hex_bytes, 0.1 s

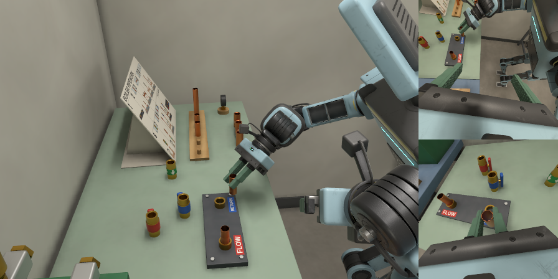R 42 608 772, -69 63 -36, -45 2 89, 21. L 203 388 419, 8 67 74, 99 0 -10, 110. Base. Camera 698, -2 52 86, 100 3 0

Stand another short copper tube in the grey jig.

84C8018847FF80E7FCFFF800800800800800800000800800800
